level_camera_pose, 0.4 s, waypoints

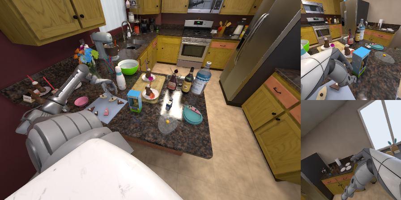R 555 33 -68, 46 42 78, 88 -13 -45, 104, tips 9 -10 133, 25 112 135, 7 113 135, -11 113 131. L -274 501 560, 41 82 -39, -69 0 -72, 10, tips 15 -32 134, 17 -69 136, 7 -47 80, -11 -43 71. Base. Head 43 45. Camera 701, 0 71 70, 100 0 0
R639508233546542578588487455104t500500500i500500500m500500500r500500500 L431625390541582461431500428010t500500500i500500500m500500500r500500500 B500500500 E500500

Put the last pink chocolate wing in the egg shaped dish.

R639508233546542578588487454104 L404655390520583448407499463010t500501500
